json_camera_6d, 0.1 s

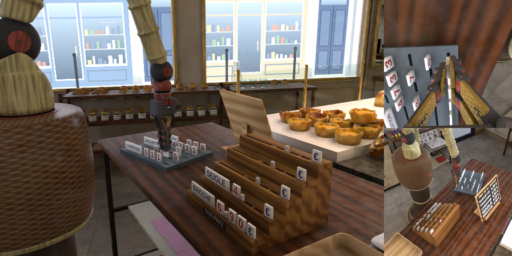R -98 65 1259, 4 96 26, -73 21 -65, 5. Base. Camera 473, -2 -97 -25
{"arm": {"position": [-0.098, 0.065, 1.259], "rotation": [0.684, 0.167, -0.711, -0.729, 0.206, -0.653], "gripper": 0.005}, "base": [0.000, 0.000, 0.000]}

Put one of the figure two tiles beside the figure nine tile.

{"arm": {"position": [-0.090, 0.040, 1.233], "rotation": [0.681, 0.169, -0.713, -0.732, 0.199, -0.652], "gripper": 0.000}, "base": [0.000, 0.000, 0.000]}
